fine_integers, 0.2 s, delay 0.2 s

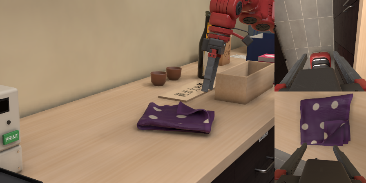R 428 -442 117, 18 -11 -98, -96 -25 -15, 80. L 659 -49 202, 0 0 -100, 0 -100 0, 80. Camera 1584 57 407, -82 -52 -24, -54 84 1
42840,-44160,11653,-24424,19076,-3235,7964,65867,-4922,20218,-31387,-11,38,8000

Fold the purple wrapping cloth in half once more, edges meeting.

41373,-44753,10305,-27236,14988,-2613,7024,65877,-4906,20210,-31398,-8,21,8000
